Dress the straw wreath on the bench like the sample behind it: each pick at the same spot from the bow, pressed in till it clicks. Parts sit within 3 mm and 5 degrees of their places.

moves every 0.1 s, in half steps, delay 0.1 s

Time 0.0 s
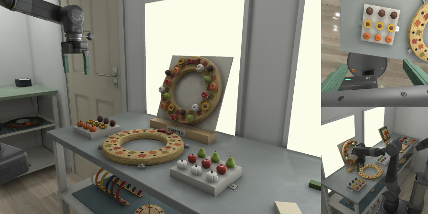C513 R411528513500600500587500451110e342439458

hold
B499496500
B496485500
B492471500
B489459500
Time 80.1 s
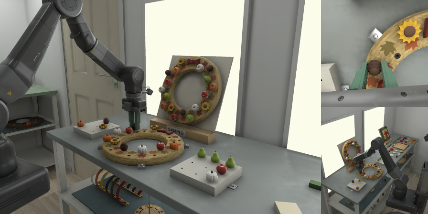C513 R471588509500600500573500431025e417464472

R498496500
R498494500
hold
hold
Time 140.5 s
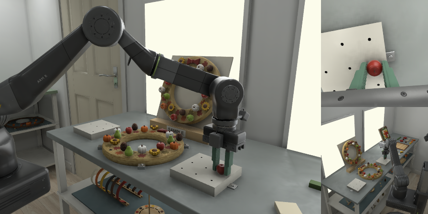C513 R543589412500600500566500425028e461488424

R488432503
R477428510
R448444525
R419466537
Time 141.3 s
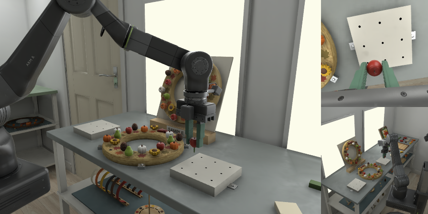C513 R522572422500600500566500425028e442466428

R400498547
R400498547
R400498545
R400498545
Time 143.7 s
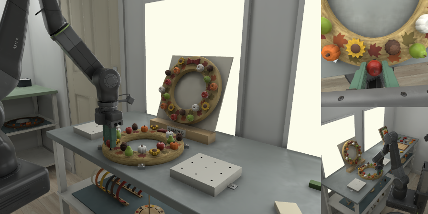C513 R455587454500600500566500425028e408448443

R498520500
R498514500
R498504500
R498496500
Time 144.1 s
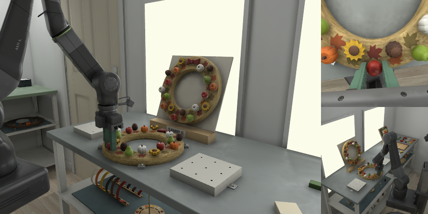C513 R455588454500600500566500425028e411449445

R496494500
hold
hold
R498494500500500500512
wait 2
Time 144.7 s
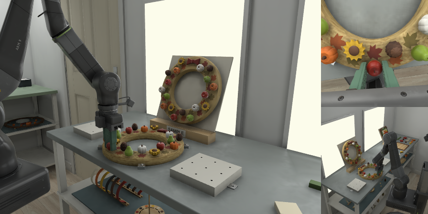C513 R455588454500600500566499425028e410449445

hold
hold
hold
R498486498
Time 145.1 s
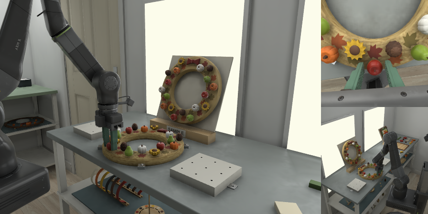C513 R455588454500600500566500425040e410449444

R498464498
R496444500
R494432503
R481424508500500500540
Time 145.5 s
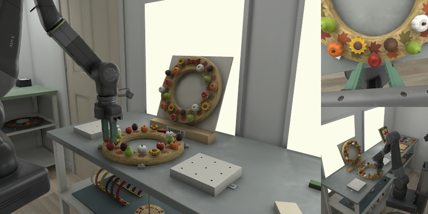C513 R454579454500600500566500425040e404446441

R457418518500500500540
R436422530500500500540
R421436537500500500540
R415448540500500502540
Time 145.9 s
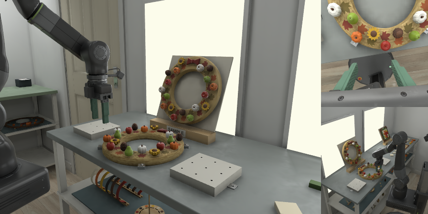C513 R444562459501600500566499425076e386440431

R415456540500498502526
R425464533
R442472525
R465482517
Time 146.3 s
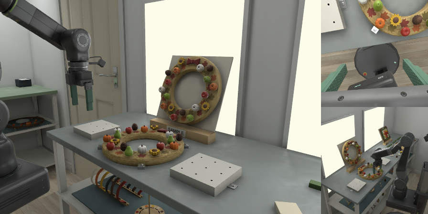C513 R427553467501600500567499426110e372438420

R487494509
hold
hold
hold
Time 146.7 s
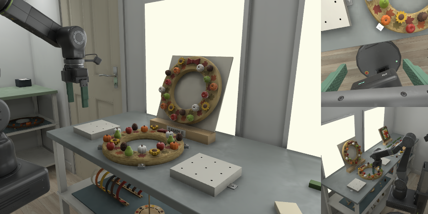C513 R424551469500600500567500426110e370438417

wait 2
R500502500
hold
R500500500
hold
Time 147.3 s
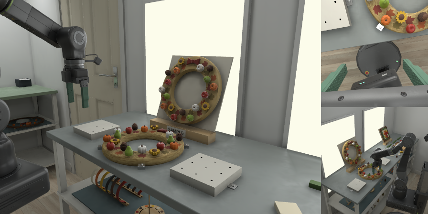C513 R424552469500600500567500426110e370438418

hold
hold
hold
hold
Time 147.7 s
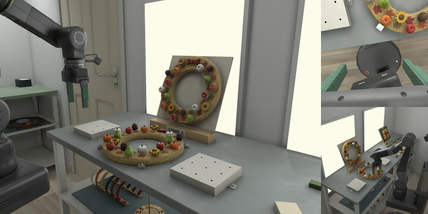C513 R424552469500600500567500426110e370438418

hold
hold
hold
hold
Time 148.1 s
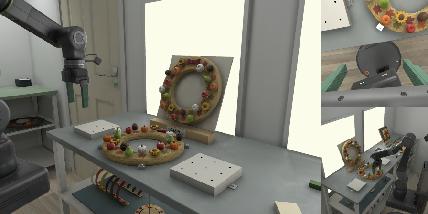C513 R424552469500600500567500426110e370438418

done
